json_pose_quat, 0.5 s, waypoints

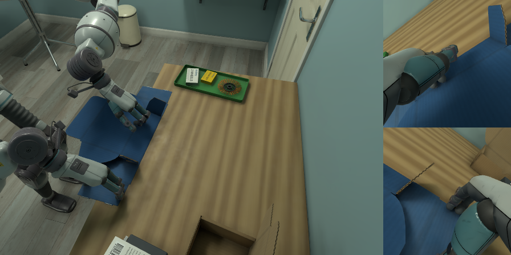R 625 -219 821, 1 1 -100, 100 -3 1, 101, tips 21 -3 153, 30 118 154, 6 119 153. L 598 51 829, -4 1 -100, -100 3 4, 0, tips 83 -118 98, 33 -101 130, 7 -106 137. Base. Camera 972 -471 1529, -14 61 -78, 97 23 0
{"right": {"position": [0.625, -0.219, 0.821], "rotation": [0.000, 0.718, 0.696, 0.007], "gripper": 0.101, "thumb": [0.021, -0.003, 0.153], "index": [0.030, 0.118, 0.154], "middle": [0.006, 0.119, 0.153]}, "left": {"position": [0.598, 0.051, 0.829], "rotation": [0.010, 0.697, -0.717, -0.016], "gripper": 0.000, "thumb": [0.083, -0.118, 0.098], "index": [0.033, -0.101, 0.130], "middle": [0.007, -0.106, 0.137]}, "base": [0.000, 0.000, 0.000]}

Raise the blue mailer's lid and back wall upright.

{"right": {"position": [0.624, -0.220, 0.805], "rotation": [0.003, 0.718, 0.696, 0.006], "gripper": 0.098, "thumb": [0.022, -0.001, 0.153], "index": [0.030, 0.116, 0.155], "middle": [0.006, 0.117, 0.154]}, "left": {"position": [0.606, 0.052, 0.841], "rotation": [0.027, 0.695, -0.718, -0.030], "middle": [0.007, -0.121, 0.143]}}
